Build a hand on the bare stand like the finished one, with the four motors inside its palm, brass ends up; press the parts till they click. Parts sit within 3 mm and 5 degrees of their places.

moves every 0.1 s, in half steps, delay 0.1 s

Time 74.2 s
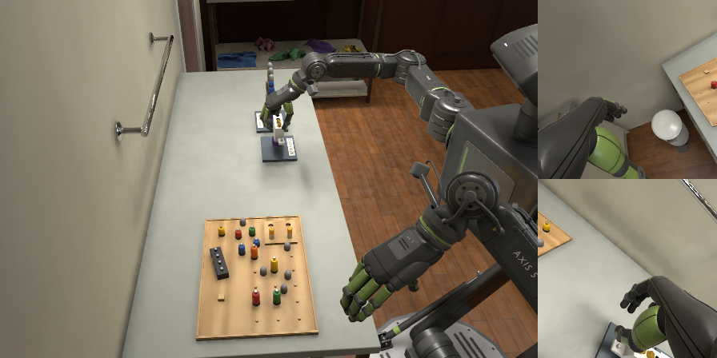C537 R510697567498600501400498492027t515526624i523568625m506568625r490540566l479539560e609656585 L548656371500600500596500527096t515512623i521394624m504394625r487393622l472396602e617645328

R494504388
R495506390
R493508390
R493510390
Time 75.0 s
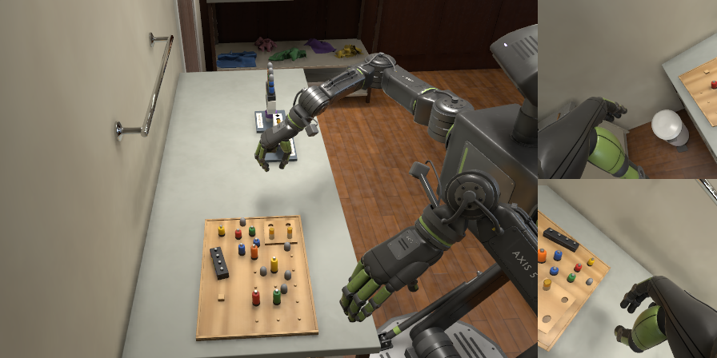C537 R507702520499600501400499493027t515526624i523568625m506568625r490540566l479539560e584655578 L548656371500600500596500527096t515512623i521394624m504394625r487393622l472396602e617645328

R494522394e417500449
R494526396e419506442
R496532404500500498500e426508438
R497538414
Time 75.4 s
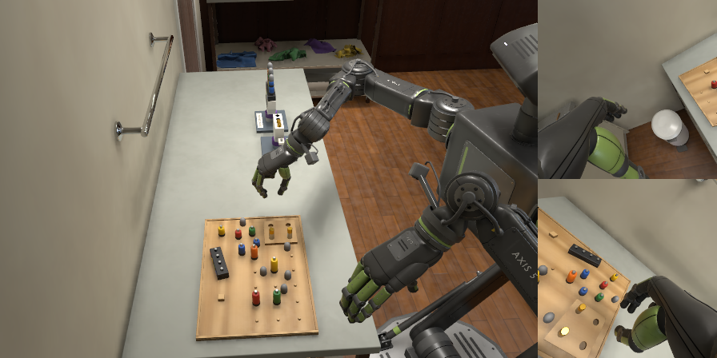C537 R505708494500600501400500493027t515526624i523568625m506568625r490540566l479539560e563656563 L548656371501600500596499527096t515512623i521394624m504394625r487393622l472396602e617645328

R498542443
R499540473
R502522493
hold
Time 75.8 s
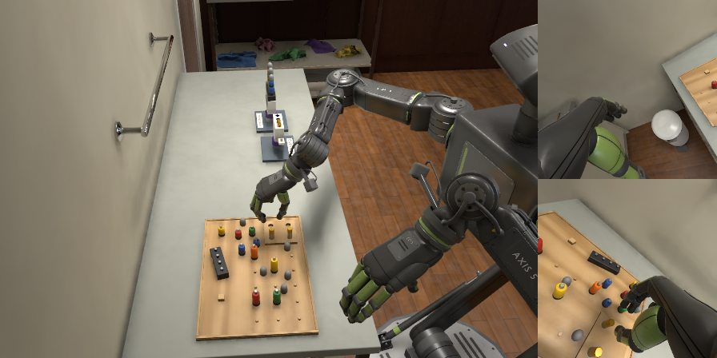C537 R505717484501600501400501493027t515526624i523568625m506568625r490540566l479539560e557659557 L548656371500600500596500527096t515512623i521394624m504394625r487393622l472396602e617644328

R502498501
hold
hold
hold
R500498502
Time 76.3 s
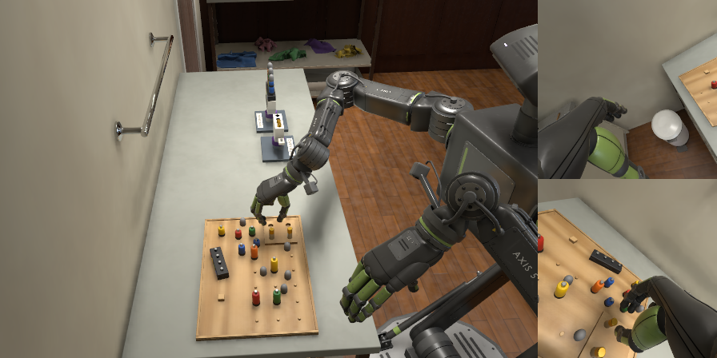C537 R505718484500600501400500493027t515526624i523568625m506568625r490540566l479539560e557659557 L548656371500600500596500527096t515512623i521394624m504394625r487393622l472396602e617644328

R501498504
hold
hold
hold
R502508500
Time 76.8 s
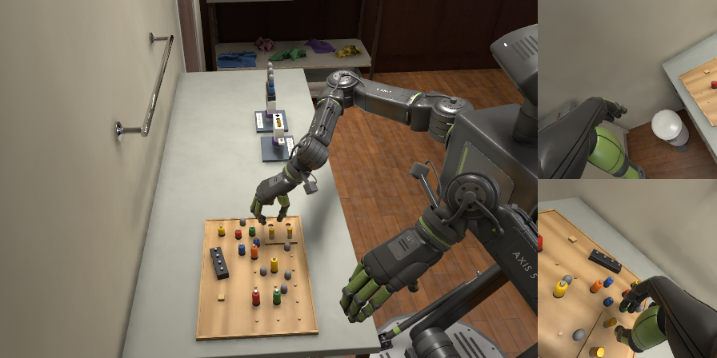C537 R505718484500600501400500493027t515526624i523568625m506568625r490540566l479539560e558659557 L548656371501600500596500527096t515512623i521394624m504394625r487393622l472396602e617644328

R502520501
R502528501
R502530501
R502526500
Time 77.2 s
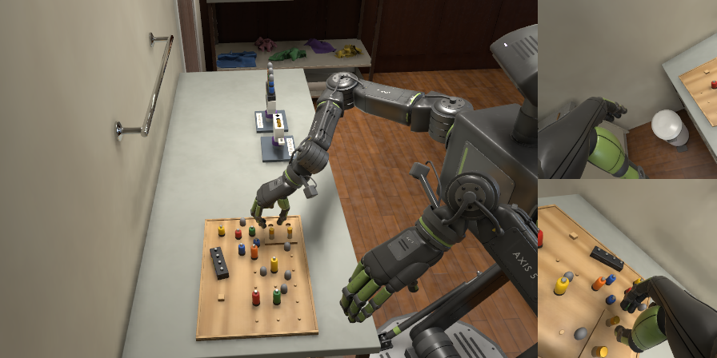C537 R505722485500600501400500493027t515526624i523568625m506568625r490540566l479539560e558661557 L548656371500600500596500527096t515512623i521394624m504394625r487393622l472396602e617644328

R502520500
R502512500
R502506500
R500502500
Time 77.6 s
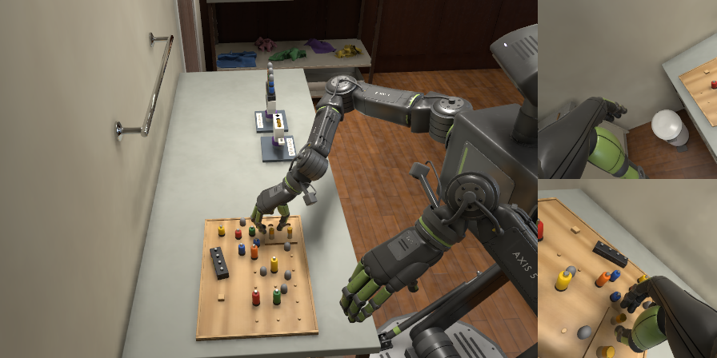C537 R505727485500600501400500493027t515526624i523568625m506568625r490540566l479539560e557663557 L548656371500600500596500527096t515512623i521394624m504394625r487393622l472396602e617644328

hold
hold
Rt500504500i500496500m500496500
hold
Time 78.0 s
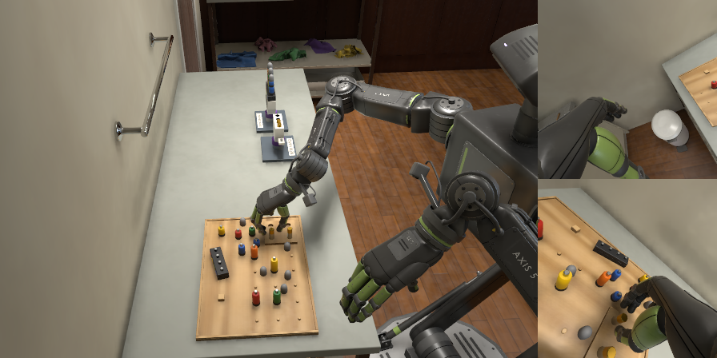C537 R505727485500600501400500493027t515526624i523568625m506568625r490540566l479539560e557663557 L548656371500600500596500527096t515512623i521394624m504394625r487393622l472396602e617644328

Rt500504500i500496500m500496500
Rt500504500i500496500m500496500
Ri500496500m500496500
Rt500503500i500496500m500496500
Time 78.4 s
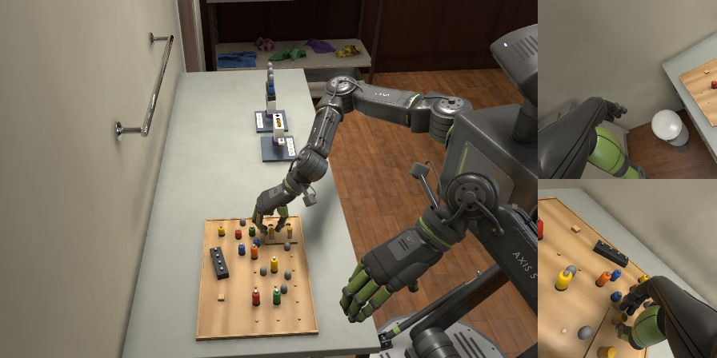C537 R505727485500600501400500493017t515531624i523563625m506563625r490540566l479539560e557663557 L548656371500600500596500527096t515512623i521394624m504394625r487393622l472396602e617644328

Rt500503500i500496500m500495500
Rt500503500i500496500m500496500
Rt500504500i500495500m500495500
Rt500499500i500495500m500495500
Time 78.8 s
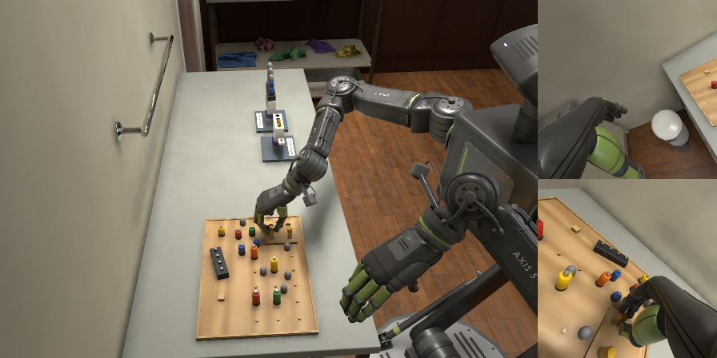C537 R505727485500600501400500493009t515534624i524558625m506557625r490540566l479539560e557663557 L548656371500600500596500527096t515512623i521394624m504394625r487393622l472396602e617644328

Ri500501500m500495500
Rt500504499i500498499m500500499
Rt501511498i499497499m500500499r500500498l500501499
Rt501513497i499495499m500499499r500500497l501500497
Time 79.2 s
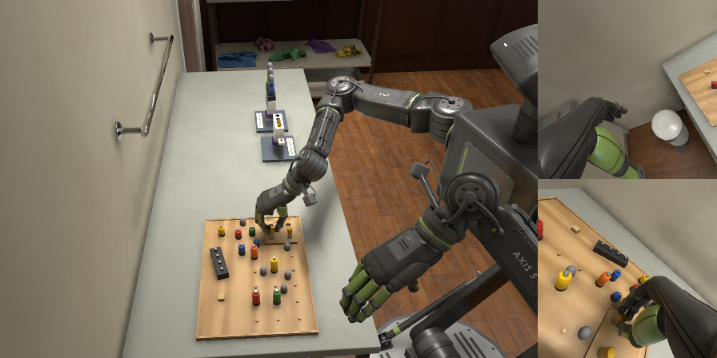C537 R505727485500600501400500493008t515533624i524557625m506555625r490540566l479539560e557663557 L548656371501600500596500527096t515512623i521394624m504394625r487393622l472396602e617644328

Rt501510497i499494498m500497498
Ri499492497m500495498r500500497l501501497
Rr500500497l501501497
hold
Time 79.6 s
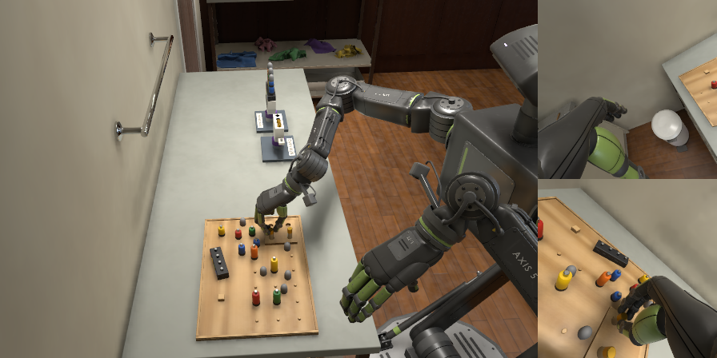C537 R505727485500600501400500493005t515535624i525557626m506554625r490540562l479540556e557663557 L548656371500600500596500527096t515512623i521394624m504394625r487393622l472396602e617644328

Rt501510497m500497499r500500497l500500498
R502494501l500500498
R502484501r500500497l500500498
R503470503t502510497l500501498
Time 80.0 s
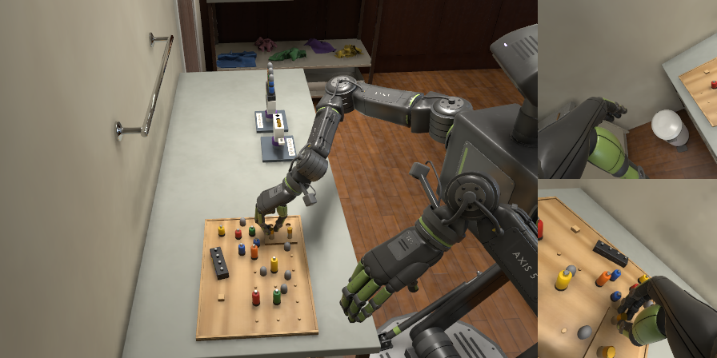C537 R505727485500600501400500493005t515535624i525556625m506554625r490540559l479540553e558663557 L548656371501600500596500527096t515512623i521394624m504394625r487393622l472396602e617644328

R504456522r499501498
R505448544
R505446569
R508450587i498493498r500501499l500501499
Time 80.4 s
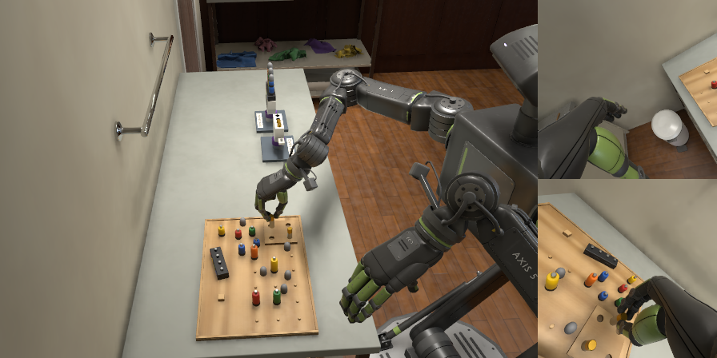C537 R505716493500600501400500493005t515535624i525556625m506554625r490541557l479541552e564659564 L548656371501600500596499527096t515512623i521394624m504394625r487393622l472396602e617644328

R508454597
R509458599
R507460601t502511497r500501499
R507462601i498492497
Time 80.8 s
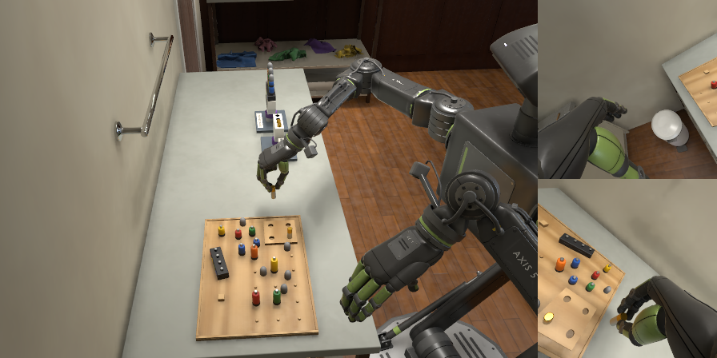C537 R507708512500600501400500493005t515535624i525557626m506554625r490542556l478542551e576656573 L548656371500600500596500527096t515512623i521394624m504394625r487393622l472396602e617644328

R507464601t502512497m499496498r500501499
R507466601
R509468601
R510468603t502512496i497491497
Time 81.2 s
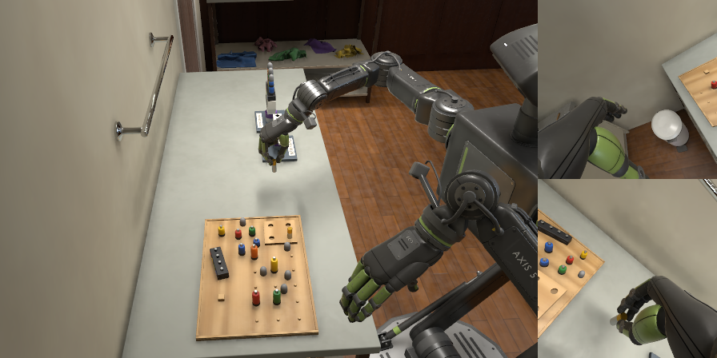C537 R508701534500600500400500493004t515536624i525557626m506553625r490543556l478542551e592655581 L548656371501600500596499527096t515512623i521394624m504394625r487393622l472396602e617644328

R510470603e551504514
R508472603i497490496e544508509
R508474603e535506508
R508476603502500500500e528504505
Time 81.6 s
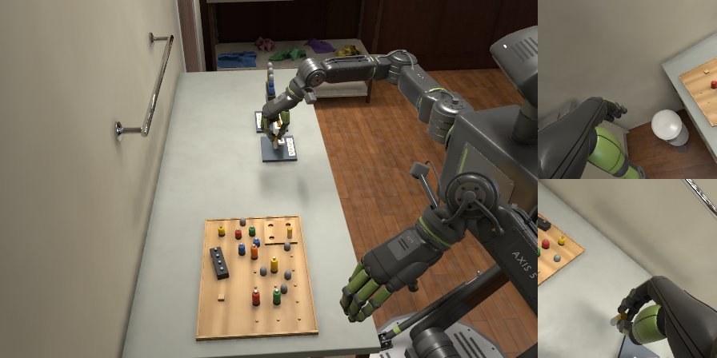C537 R509695556500600500400500493004t515536624i524557626m506553624r490543556l478542551e603655584 L548656371500600500596500527096t515512623i521394624m504394625r487393622l472396602e616645328

R508478603e521502503
R508480603e513502501
R508482605m500498499e506502499
R508488603e500502498
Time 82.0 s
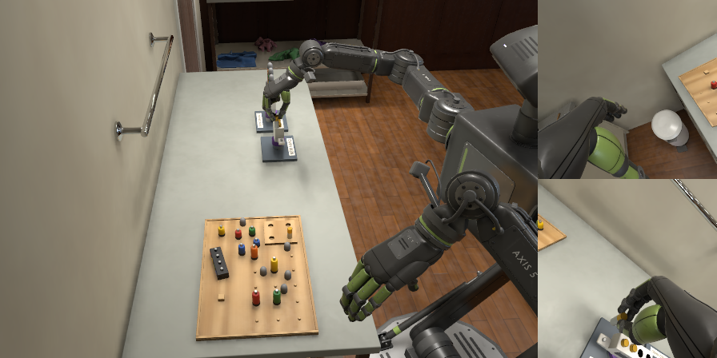C537 R510691582500600501400501493004t515536624i524557626m506553624r490543556l478542551e608656585 L548656372500600500596500527096t515512623i521394624m504394625r487393622l472396602e616645328

R509496599e496500499
R506506589e489500499
R505520561
R503528528
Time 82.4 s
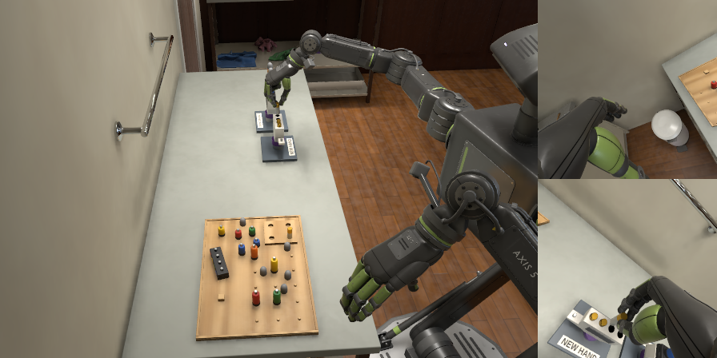C537 R511692600500600500400500493004t515536624i524557626m505553624r490543556l478542551e607656584 L548656372500600500596500527096t515512623i521394624m504394625r487393622l472396602e617645328

R502520508
hold
Rt502512496i498489496m501499500
hold
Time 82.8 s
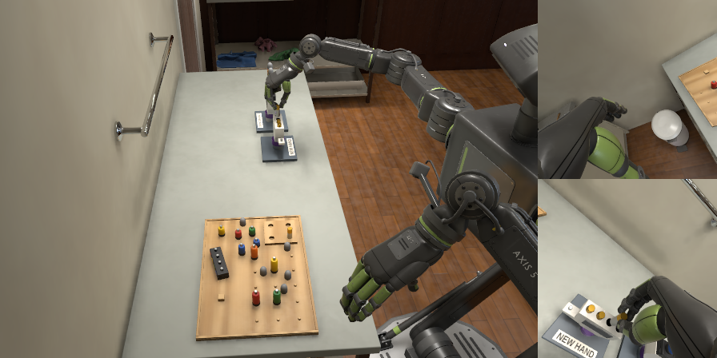C537 R512696602500600501400501493004t515536624i524557626m506553624r490543556l478542551e607656584 L548656371500600500596500527096t515512623i521394624m504394625r487393622l472396602e617645328

hold
hold
R501496498
R501496496
hold
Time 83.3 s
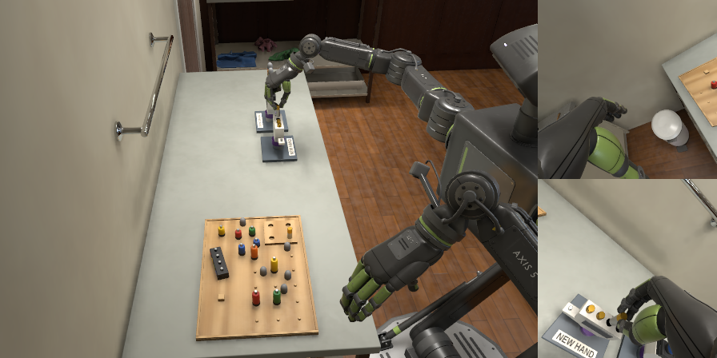C537 R512696602500600501400500493004t515536624i525557626m506554625r490543556l478542551e607656584 L548656371500600500596500527096t515512623i521394624m504394625r487393622l472396602e617645328

hold
hold
R504498499499500504500
R504502501498500507500
R504504501
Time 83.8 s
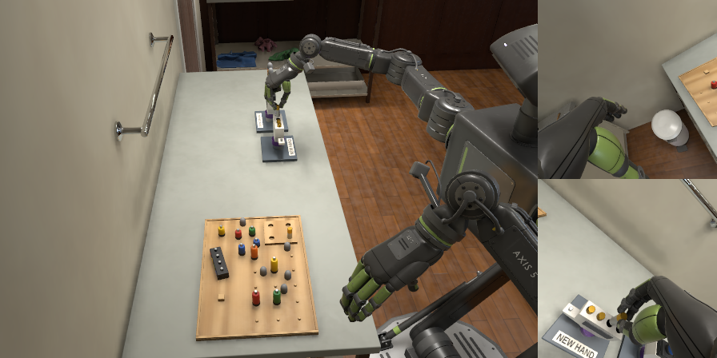C537 R511696601499600501400499493004t515536624i525557626m506554625r490543556l478542551e607656584 L548656371500600500596500527096t515512623i521394624m504394625r487393622l472396602e617645328

R502506500499500502500
R501508498
R501506498
R501506498
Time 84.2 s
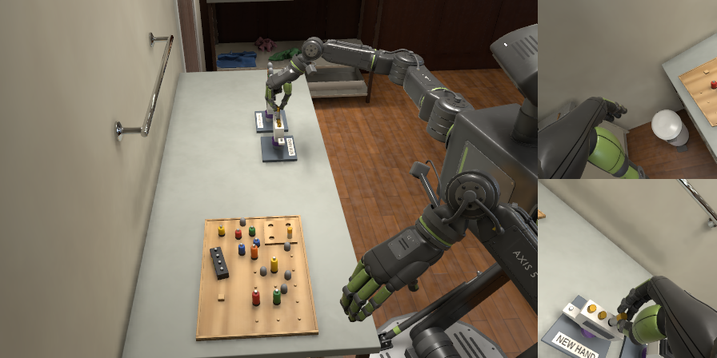C537 R512697602497600499400497493004t515536624i525557626m506554625r490543556l478542551e609657585 L548656372500600500596500527096t515512623i521394624m504394625r487393622l472396602e617645328

R501506498
R502508500
R502506500
R501502498
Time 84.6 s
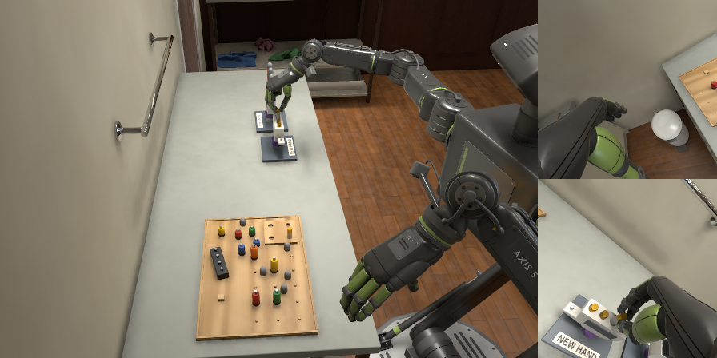C537 R512699602497600499400497493004t515536624i525557626m506554625r490543556l478542551e609657585 L548656372500600500596500527096t515512623i521394624m504394625r487393622l472396602e617645328

hold
Rt503512496i497488495
hold
R500500500
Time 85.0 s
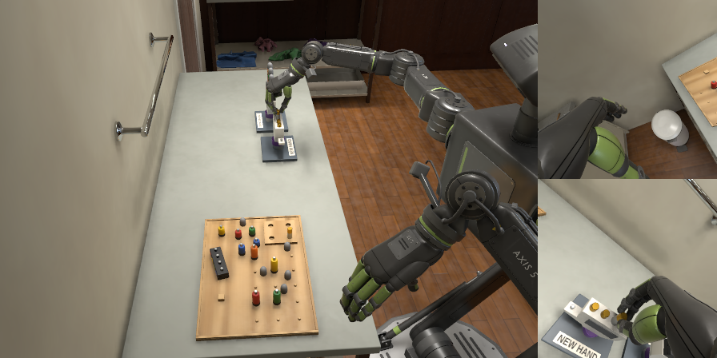C537 R512700602497600499400497493004t515536624i525557626m506554625r490543556l478542551e609657585 L548656372500600500596500527096t515512623i521394624m504394625r487393622l472396602e617645328

R500510500
R501518498
R501522498
R501522498
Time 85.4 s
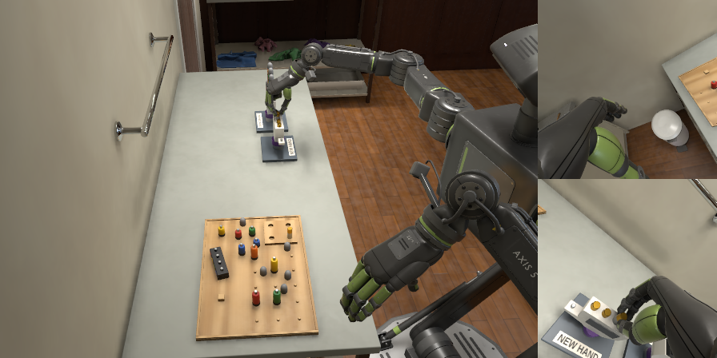C537 R512702602497600499400497493004t516536624i525557626m506553625r490543556l478542551e609657585 L548656371500600500596500527096t515512623i521394624m504394625r487393622l472396602e617645328

R501514498
hold
hold
Rt503509497i498492497m500499500
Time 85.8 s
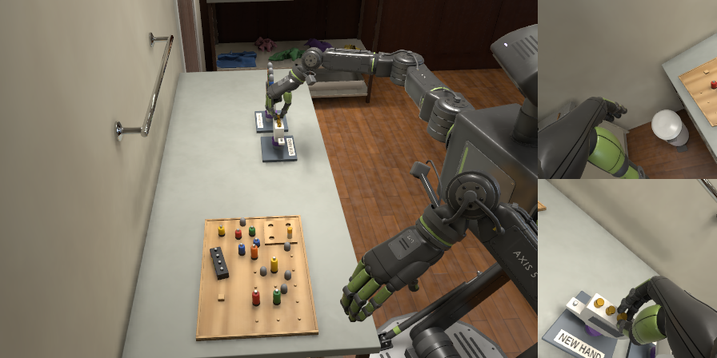C537 R512705602497600499400497493004t515536624i525557626m506553625r490543556l478542551e609657585 L548656371500600500596500527096t515512623i521394624m504394625r487393622l472396602e617645328

Rt501503499i499497499
Rt500499500i500501500m500501500
Rt500497500i500503500m500503500
Rt500495500i500505500m500506500
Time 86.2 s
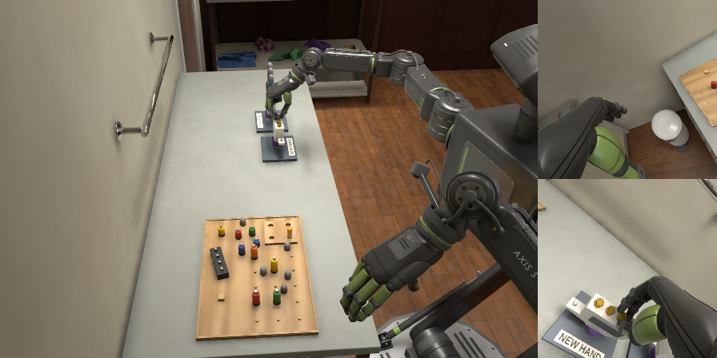C537 R512706602497600499400497493006t515535624i525558626m506554625r490543556l478542551e609657585 L548656372500600500596500527096t515512623i521394624m504394625r487393622l472396602e617645328

Rt500490500i500510499m500514500r500499504l500498504
Ri500512500m500513500r500499503l500499503
R500498500t500496500i499511500m500508500r500498507l501498506
Ri499503500m500502500r500499504l500500503
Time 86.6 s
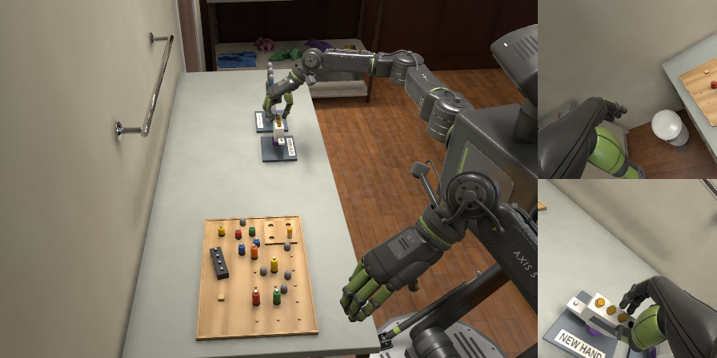C537 R512706602497600499400497493027t515526624i525568625m506567625r490542559l478541554e609657585 L548656372500600500596500527096t515512623i521394624m504394625r487393622l472396602e617645328

Ri499498500m500499500l500500503
Ri500496500r500500502l500500502
Rr500500502
Rr500500502
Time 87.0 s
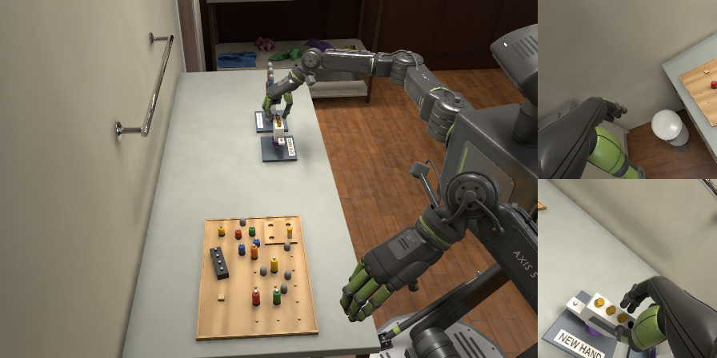C537 R512706602497600499400497493026t515526624i524567625m506567625r490541563l478540558e609657585 L548656371500600500596500527096t515512623i521394624m504394625r487393622l472396602e617645328

Rr500500502l500500501
hold
R501494498
R501482496l501499501
R501468489
R503464464
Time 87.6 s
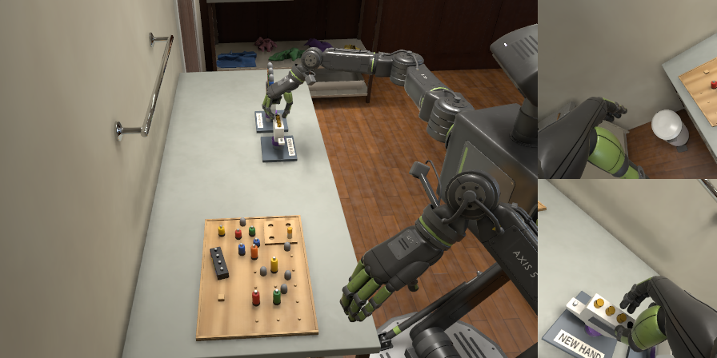C537 R512705602497600500400497493026t515526624i524567625m506567625r490541565l478540559e609657585 L548656372500600500596500527096t515512623i521394624m504394625r487393622l472396602e617645328

R505466433t500499500i500501500m500501500
R505474406e516502500
R505482391501500498500e515504500
R506490387
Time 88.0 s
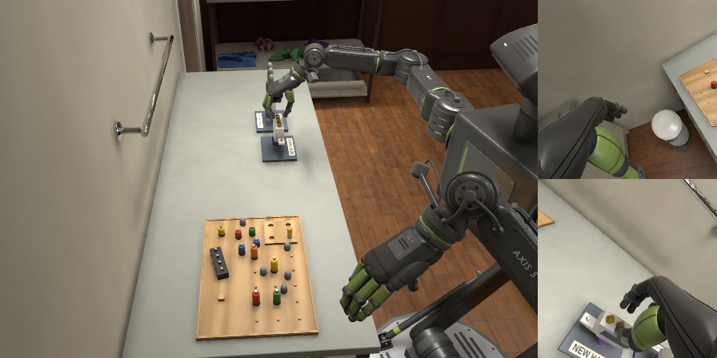C537 R512698589497600500400497493027t515526624i524567625m506568625r490541566l479539560e612656585 L548656371500600500596500527096t515512623i521394624m504394625r487393622l472396602e617645328

R506496387
R504502386
R504504386
R506504385
